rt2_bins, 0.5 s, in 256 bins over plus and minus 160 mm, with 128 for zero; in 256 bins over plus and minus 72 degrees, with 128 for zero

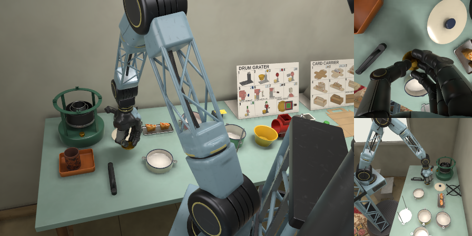R 523 -360 872, -1 -6 -100, -16 -99 6, 13, tips 0 -15 175, 30 5 176, 0 20 178, -30 5 176. Base. Camera 100 451 1695, 20 -77 -60, -94 -32 10

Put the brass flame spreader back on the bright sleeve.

0 161 123 189 128 128 128 255 128 128 128 128 128 128 128 127 128 128 128 128 128 128 128
